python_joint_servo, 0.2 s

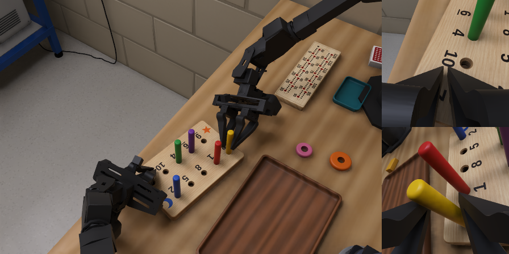R joints 33 25 112 80 58 87, 339 -91 59, -22 84 -49, 85 -7 -52, 26. L joints 36 34 94 68 37 77, 446 53 30, 8 -75 -66, -100 -7 -4, 4. Camera 132 341 771, 34 -48 -81, -82 -58 -1
right.servo_j([0.568, 0.429, 1.954, 1.403, 1.006, 1.524])
right.gripper.move(0.026)
left.servo_j([0.621, 0.585, 1.634, 1.193, 0.649, 1.346])
left.gripper.move(0.004)

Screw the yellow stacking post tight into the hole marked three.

right.servo_j([0.587, 0.385, 2.029, 1.501, 0.909, 1.531])
right.gripper.move(0.015)
